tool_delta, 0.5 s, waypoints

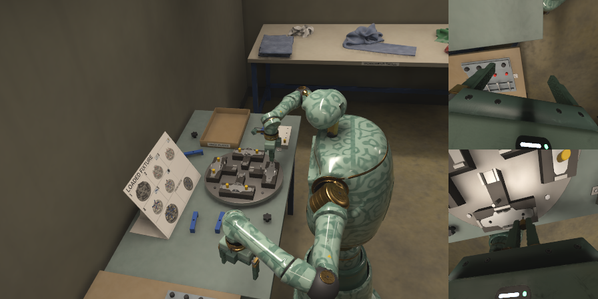R 122 1179 1453, 1 100 0, 25 0 97, 13. L -48 1081 774, 0 100 0, 83 0 -56, 110. Base. Camera 2126, -6 61 79, 100 9 0

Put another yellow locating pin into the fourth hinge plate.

R501501518500501500487 B500500500
